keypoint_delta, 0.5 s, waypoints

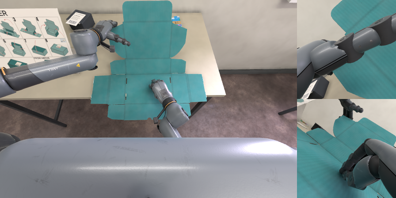R 19 587 335, -29 74 61, -31 -67 67, 0, tips 15 46 120, 24 51 125, 6 52 126, -13 48 121. L -175 455 536, 7 91 41, -18 42 -89, 55, tips 124 -1 32, 27 -72 100, 6 -73 105, -15 -68 100. Base. Head 0 65. Camera 1404, 0 91 42, 100 0 0

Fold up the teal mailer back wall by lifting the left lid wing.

R500502501501500499501500499t503502501i499494497m500496497r500504500 L485485447520494522543486500t500500499i500501499m500500500r500500500 B500500500
